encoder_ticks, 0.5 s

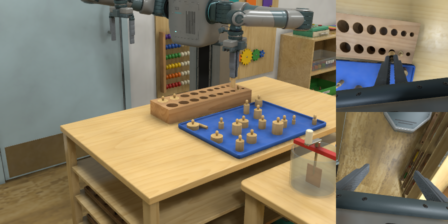R joints 104 32 -85 114 -74 97 -96, 511 -109 1017, 0 0 -100, 0 100 0, 128. L joints 90 91 -85 127 -87 94 -55, 388 497 908, 0 0 -100, -100 1 0, 10. Torso joints 622. Base. Camera 1993 1497 1432, -70 -62 -35, -66 76 -1
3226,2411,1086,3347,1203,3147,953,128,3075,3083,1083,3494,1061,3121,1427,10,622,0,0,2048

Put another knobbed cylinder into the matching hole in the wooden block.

3226,2411,1086,3347,1203,3147,953,128,3046,3086,1064,3497,1032,3082,1426,0,622,0,0,2048
